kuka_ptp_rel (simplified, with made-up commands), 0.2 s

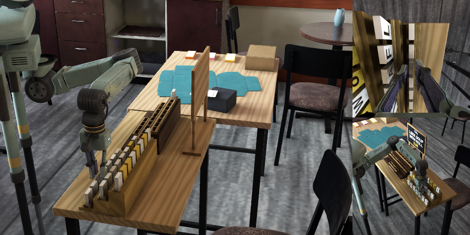R joints 15 107 87 101 72 89 -3, 415 -460 76, 0 0 -100, -91 41 0, 19. Torso joints 585. Base. Camera 438 -1716 852, 16 89 -43, 98 -18 0

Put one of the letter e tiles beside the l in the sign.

PTP_REL {A1 0.02, A2 -0.80, A3 1.03, A4 0.60, A5 1.00, A6 -0.98, A7 -0.31}
